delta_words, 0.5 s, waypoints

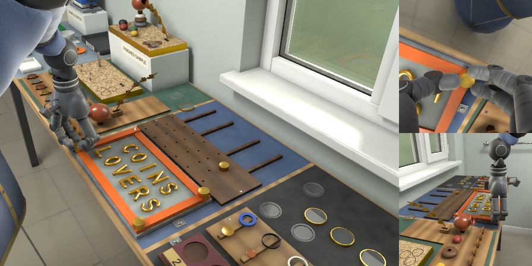R -313 603 843, 0 100 0, -82 0 57, 12, tips 0 -19 156, 15 12 160, -15 19 161. Base. Camera 623, 1 55 84, 100 -2 0

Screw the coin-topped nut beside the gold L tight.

R right 1 away 1 tipaway 0 open 6t500497500i500504500m500503500 B500500500
